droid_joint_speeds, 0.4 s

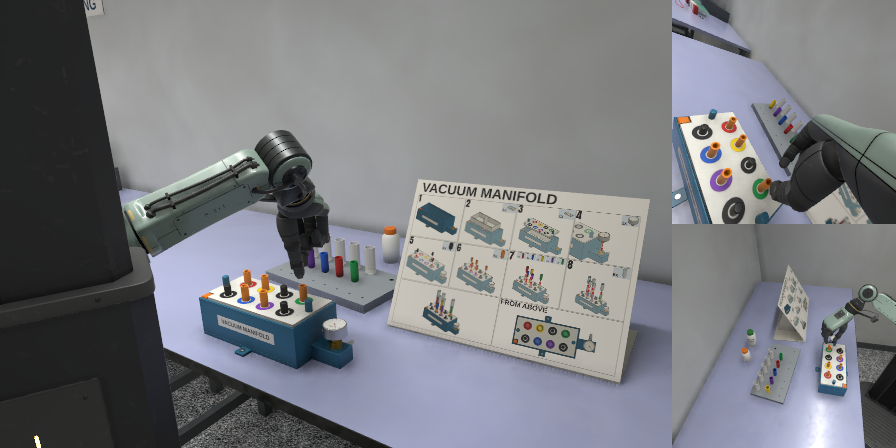R joints 90 -3 111 34 -84 -54, 209 -406 161, 6 -3 -100, 85 -53 7, 11, tips 20 35 149, 21 78 150, 8 52 89, -14 48 80. Torso joints 806. Base. Camera -722 -107 545, 88 -35 -31, -39 -92 -6

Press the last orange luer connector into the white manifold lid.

[0.00, 0.00, 0.00, 0.00, 0.00, 0.00, 0.99, 0.000, 0.011, 0.000, 0.000, -0.012, 0.000, 0.000, 0.000, 0.000, 0.000, 0.000, 0.000, 0.000, 0.000, 0.000, 0.000]
